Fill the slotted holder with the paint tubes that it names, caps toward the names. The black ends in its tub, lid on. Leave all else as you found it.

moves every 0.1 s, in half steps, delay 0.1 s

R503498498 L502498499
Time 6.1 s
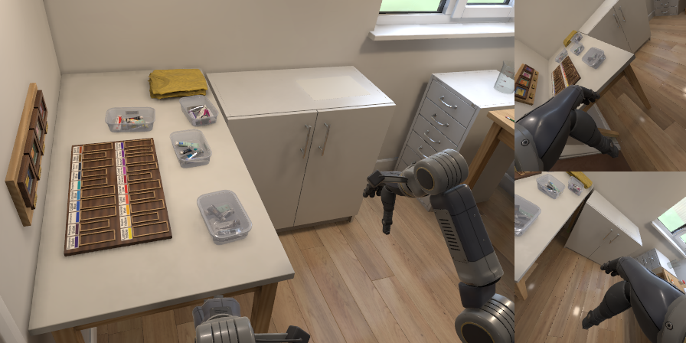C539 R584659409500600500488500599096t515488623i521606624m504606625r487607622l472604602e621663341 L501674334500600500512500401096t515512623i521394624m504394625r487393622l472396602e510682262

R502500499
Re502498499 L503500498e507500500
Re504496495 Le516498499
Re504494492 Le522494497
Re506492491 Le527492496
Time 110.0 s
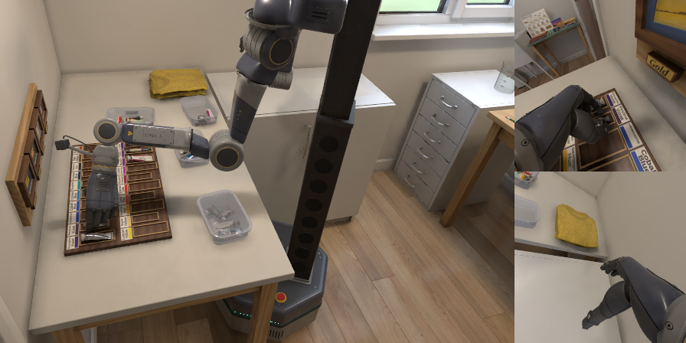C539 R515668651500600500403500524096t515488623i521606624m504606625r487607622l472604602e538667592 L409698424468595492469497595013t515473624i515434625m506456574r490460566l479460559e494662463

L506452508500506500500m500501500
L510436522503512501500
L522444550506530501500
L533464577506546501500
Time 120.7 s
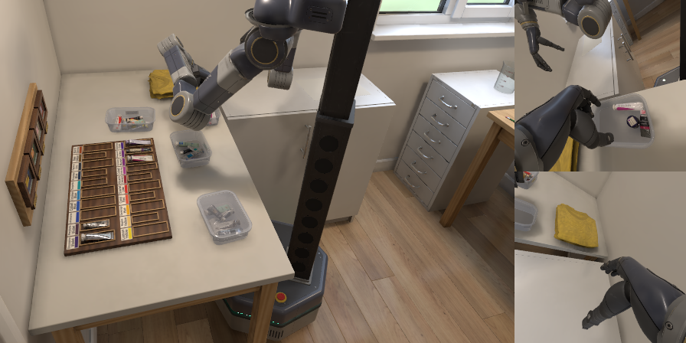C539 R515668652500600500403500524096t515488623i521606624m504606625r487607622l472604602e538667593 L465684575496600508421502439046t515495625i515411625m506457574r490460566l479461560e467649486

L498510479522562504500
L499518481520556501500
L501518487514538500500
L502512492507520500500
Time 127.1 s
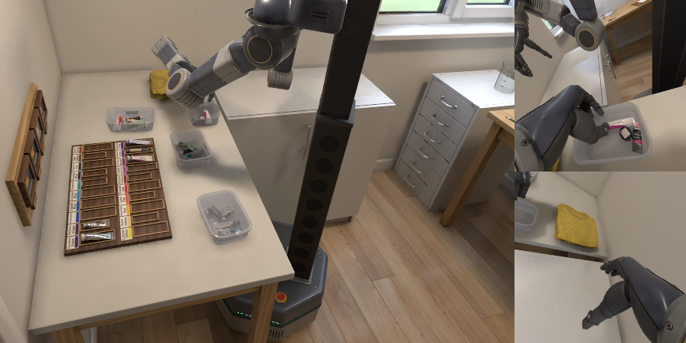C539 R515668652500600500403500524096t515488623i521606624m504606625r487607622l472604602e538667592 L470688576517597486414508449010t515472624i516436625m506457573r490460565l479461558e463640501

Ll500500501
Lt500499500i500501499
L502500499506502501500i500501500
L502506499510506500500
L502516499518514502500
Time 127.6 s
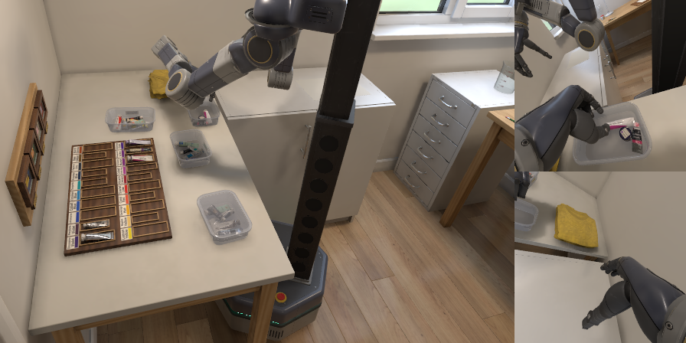C539 R515668652500600500403500524096t515488623i521606624m504606625r487607622l472604602e538667593 L470688576516598488413509451012t515472624i515434625m506457574r490460566l479461560e463641501

L503528498527520504500
L503538498526518502500
L501544497520514501500
L502542499510508500500
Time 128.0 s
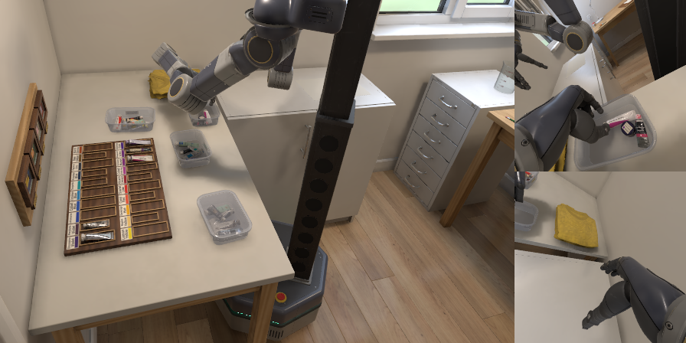C539 R515668652500600500403500524096t515488623i521606624m504606625r487607622l472604602e538667593 L470695576515599503408515464012t515472624i515434626m506457574r490460566l479461560e466644499

L502534499
L502522499
L501510497
L502502496
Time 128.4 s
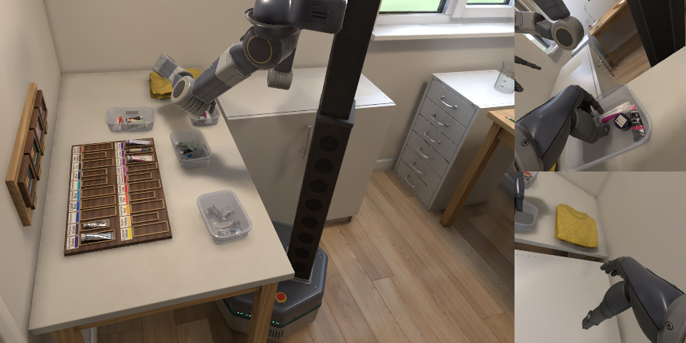C539 R515668652500600500403500524096t515488623i521606624m504606625r487607622l472604602e538667593 L470701577515599505407515467012t515472624i515434626m506457574r490460566l479461560e467644500

L502502496t500497500i500505500
Lt500496500
Li500506500
Lt500497501
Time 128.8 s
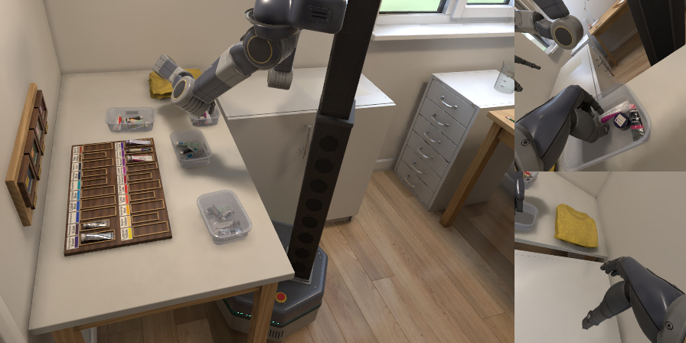C539 R515668652500600500403500524096t515488623i521606624m504606625r487607622l472604602e538667592 L469702576514599505407515467007t515470624i515438626m506457574r490460566l479461560e467644500

Lt500498499i501505498
Lt501494498i502509497m500500497r500500498l500499498
Lt501492497i502510497r500500497l501500497
Lt501491498m500500497l501500497
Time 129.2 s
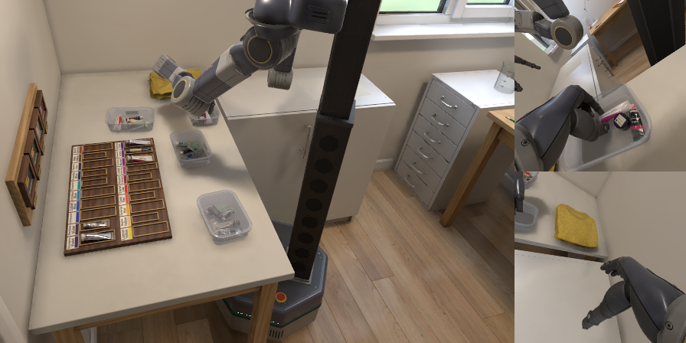C539 R515668652500600500403500524096t515488623i521606624m504606625r487607622l472604602e538667592 L470702577514599505407515467006t515470624i516440625m506457573r490460565l479461558e467644500

Lm500500497r500500497l501500497
Lm500500497r500500497
Lm500500497l500500498
L502500499m500500497r499500497l500500498
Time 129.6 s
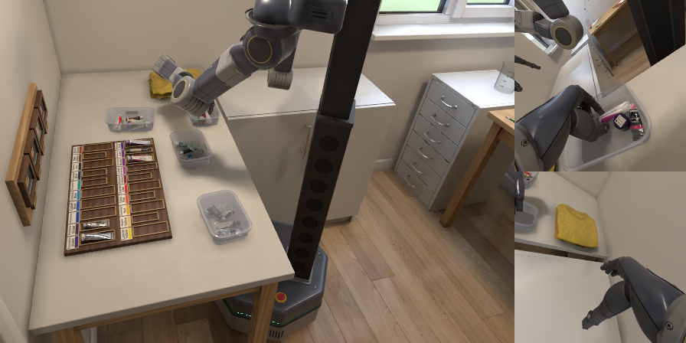C539 R515668652500600500403500524096t515488623i521606624m504606625r487607622l472604602e538667593 L470702577514599505407515467006t515469624i516440626m506457569r491460561l479461555e467644500

L499498503
L500494507502500499500m500500497r500499497l500499498
L498490508
L497488507
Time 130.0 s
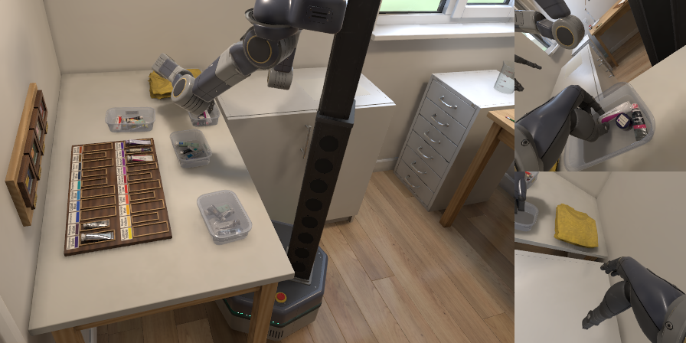C539 R515668652500600500403500524096t515488623i521606624m504606625r487607622l472604602e538667593 L469701578515599505407516467006t515469624i516440626m506456566r490460558l479460553e467644501

L499484503m500499498r499499499l500499499
L500474500
L501450497
L499428496m500499499r500499499l500499499e482486488
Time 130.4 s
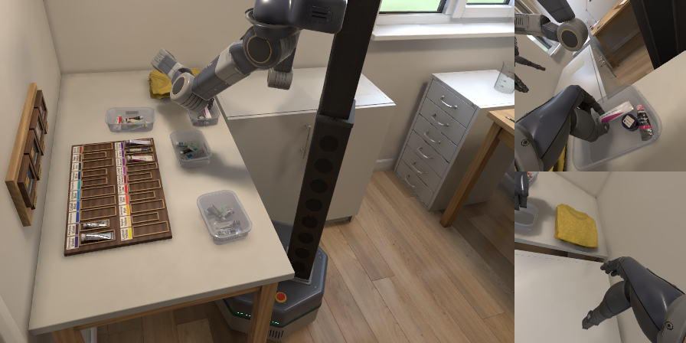C539 R515668652500600500403500524096t515488623i521606624m504606625r487607622l472604602e538667593 L469694579515599506407516467007t515469624i516440626m507455563r490459557l478459552e465643501

L495428486500494500500e482490476
L490442471500488500500
L475466442499474503500
L462486415499462503500
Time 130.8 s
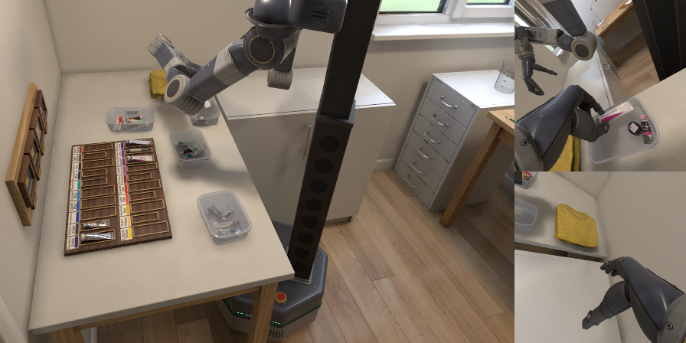C539 R515668652500600500403500524096t515488623i521606624m504606625r487607622l472604602e538667592 L465682573513599507411514457007t515469624i516440626m507455563r490458556l478458551e463644491

L455498398499454503500
L453500394499452503500
L453500394499452503500e557538413
L450500394498450504500
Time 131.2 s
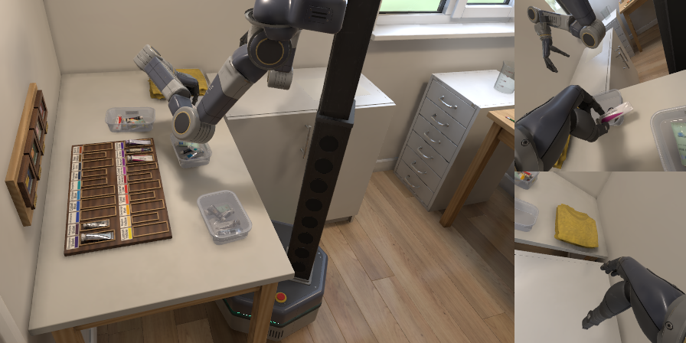C539 R515668651500600500403500524096t515488623i521606624m504606625r487607622l472604602e538667592 L456682553508599511428513431007t515469624i516440626m507455563r490458556l478458551e471652475

L450500394497450502500
L450498394497452502500
L450500394497452502500
L448500395497450502500
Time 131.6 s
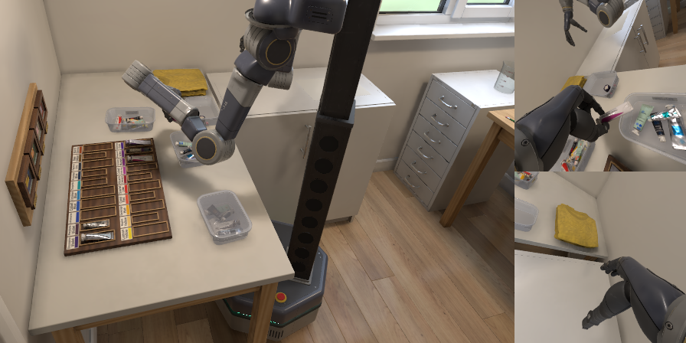C539 R515668651500600500403500524096t515488623i521606624m504606625r487607622l472604602e538667593 L443682527501599511463511408007t515469624i516440626m507455563r490458556l478458551e489660460

L450502394497450502500
L450506394495452503500
L449516397495452503500e534506489
L451528398497452502500e529504493
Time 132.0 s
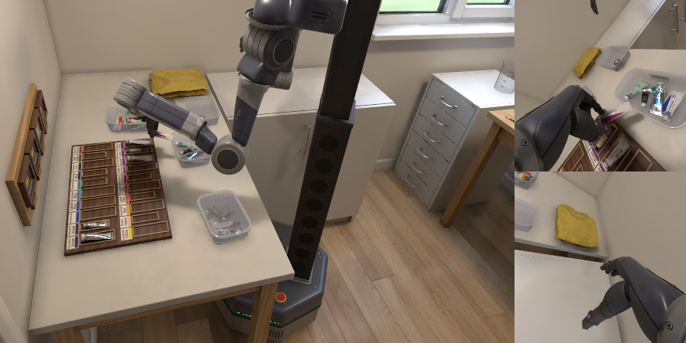C539 R515668651500600500403500524096t515488623i521606624m504606625r487607622l472604602e538667593 L433683507496600509495509401007t515469624i516440626m507455563r490458556l478458551e497663459

L455536405496454501500e525504498
L461536418496460501500t502490497i501508497r500499499
L475526445498474501500
L488514472498488501500
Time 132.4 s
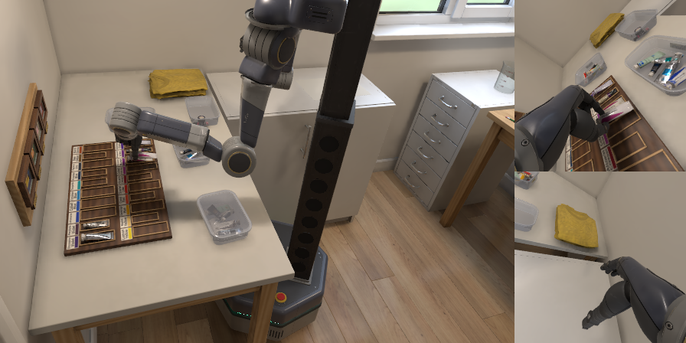C539 R515668651500600500403500524096t515488623i521606624m504606625r487607622l472604602e538666592 L423691487493600505528507404007t516469624i516440625m507455563r490457556l478458551e503663458

L496504491498496501500
L501500497
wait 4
Lt500492498
L501498502
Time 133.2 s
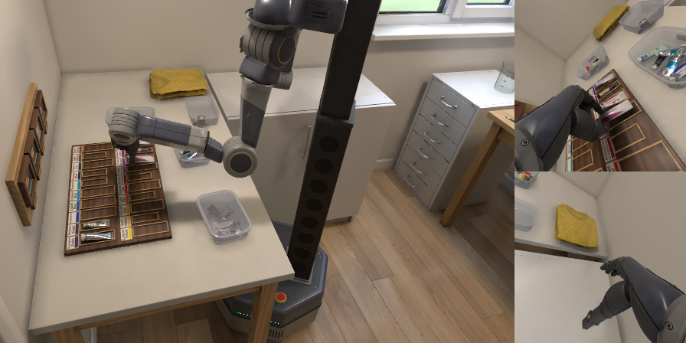C539 R515668651500600500403500524096t515488623i521606624m504606625r487607622l472604602e538666592 L422692485493600504530506405007t516469624i516440625m507455563r490457555l478458551e503663458

hold
L503500501
L503500501
hold
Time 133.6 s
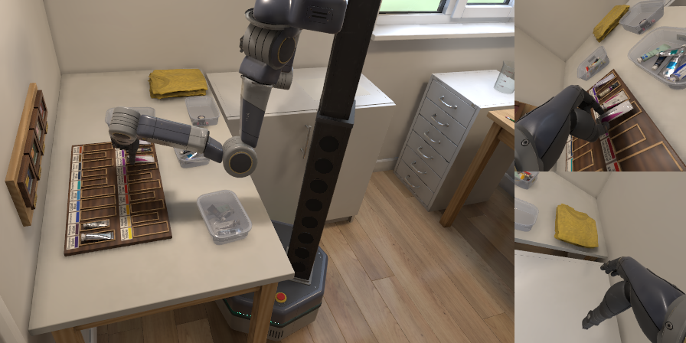C539 R515668651500600500403500524096t515488623i521606624m504606625r487607622l472604602e538666592 L422692486493600504530506405007t516469624i516440625m507455563r490457555l478458551e503664458

hold
L504502502494500502500
L507510503489502502500
L507520503493502500500
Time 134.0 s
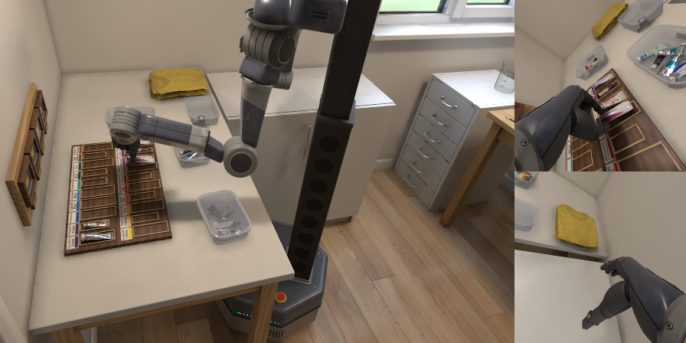C539 R515668651500600500403500524096t515488623i521606624m504606625r487607622l472604602e538666592 L423693486492600500529503404007t516469624i516440625m507455563r490457555l478458551e504664459

L503528501
L503524501
L502514499498500501500
L502504499
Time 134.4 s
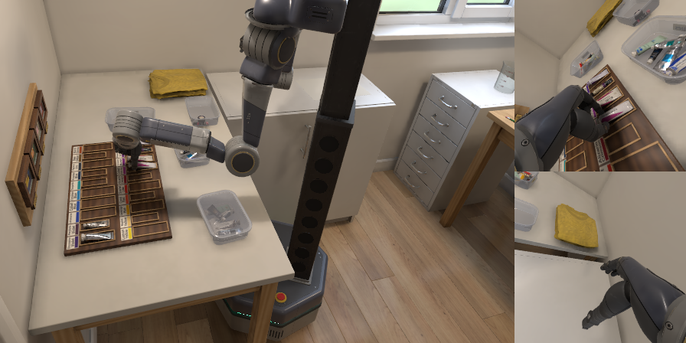C539 R515668651500600500403500524096t515488623i521606624m504606625r487607622l472604602e538666592 L423698486492600499529501404007t516469624i516440625m507455563r490457555l478458551e505664460

L502500499500500500500t501493498i501506498
Lt500498500i500502500
Lt500501500i500499500
Lt500502500i500498500
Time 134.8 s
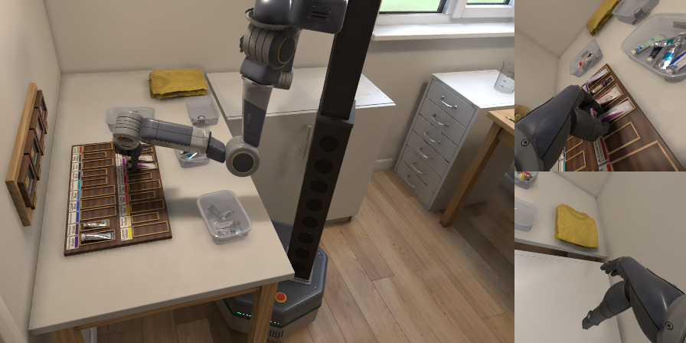C539 R515668651500600500403500524096t515488623i521606624m504606625r487607622l472604602e538666592 L423698486493600499529501404008t516470624i516439626m507455563r490457555l478458551e505664460

Lt500503500i500497500
Lt500504500i500496500
Lt500503500i500496500m500500502r500501502l500501501
Li499497500m500502506r500501504l500502504
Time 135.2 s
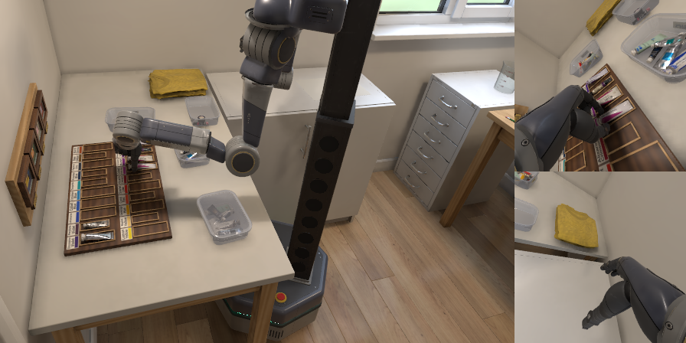C539 R515668651500600500403500524096t515488623i521606624m504606625r487607622l472604602e538666592 L423698486493600499529501404014t515474624i516435625m507455563r490458556l478458551e505664460

Li499498500m500502507r500502507l501503504
Lm500502505l501501505
Li500499500m500501504
Lm500501503r500500502l500500503
